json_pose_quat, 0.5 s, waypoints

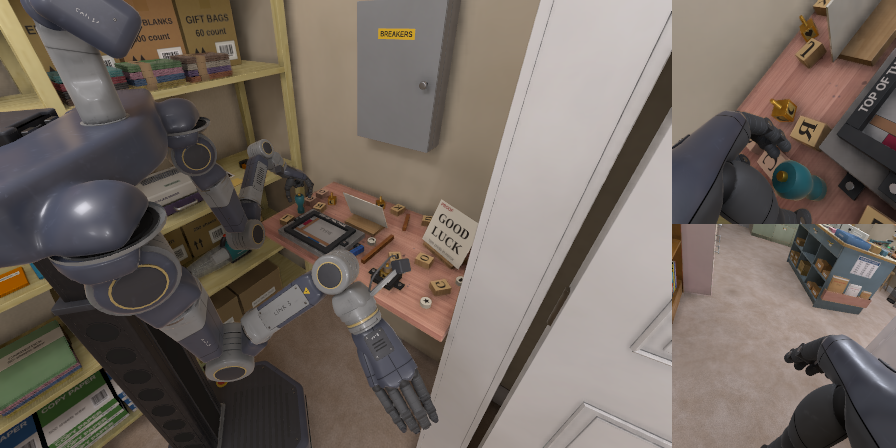R 461 -318 133, 33 -9 -94, 14 -98 14, 96, tips 15 -12 123, 21 106 124, 4 106 125, -13 107 122, -28 104 102. L 343 489 71, 0 0 -100, -96 -28 0, 62, tips 15 -9 124, 24 -85 126, 7 -86 125, -10 -40 66, -21 -39 59. Base. Camera 304 -566 672, 14 80 -58, 98 -19 -4
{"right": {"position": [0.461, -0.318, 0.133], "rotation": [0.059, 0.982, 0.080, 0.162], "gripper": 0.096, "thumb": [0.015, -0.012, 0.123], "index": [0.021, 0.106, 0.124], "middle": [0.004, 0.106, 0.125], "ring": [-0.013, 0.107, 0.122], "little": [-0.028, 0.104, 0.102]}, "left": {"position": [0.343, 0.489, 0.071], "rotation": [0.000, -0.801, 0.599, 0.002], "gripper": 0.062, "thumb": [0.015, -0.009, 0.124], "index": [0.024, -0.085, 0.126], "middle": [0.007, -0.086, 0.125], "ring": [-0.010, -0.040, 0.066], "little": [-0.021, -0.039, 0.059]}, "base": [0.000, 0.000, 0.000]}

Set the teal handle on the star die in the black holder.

{"left": {"position": [0.343, 0.489, 0.065], "gripper": 0.048, "thumb": [0.015, -0.016, 0.124], "index": [0.023, -0.080, 0.126], "middle": [0.006, -0.081, 0.125], "ring": [-0.010, -0.040, 0.065]}}
